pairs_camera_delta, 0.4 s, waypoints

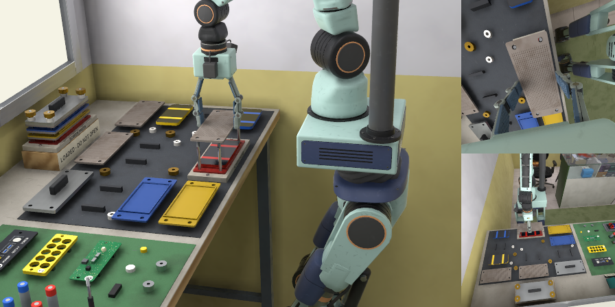R -31 -85 1801, 5 91 42, 96 6 -26, 83. Base. Camera 776, -5 -91 -41

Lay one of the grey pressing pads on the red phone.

position x=+3 y=+46 z=+21 rotation rx=+0.0 ry=-0.1 rz=+0.1 grip=-10 | base forward=+0 left=+0 turn_left=+0.0
